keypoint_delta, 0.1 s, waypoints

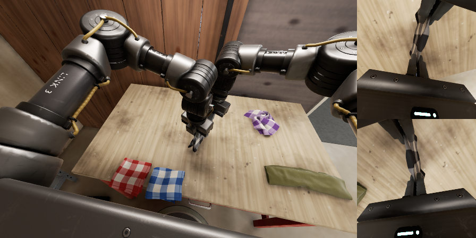R 135 481 385, -11 99 -12, -76 0 65, 4. L 77 480 317, 11 99 13, 76 0 -65, 4. Base. Camera 1448, 0 77 64, 100 0 0

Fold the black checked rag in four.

R506489478492500502502501500 L495490489499499496509500494 B500500500
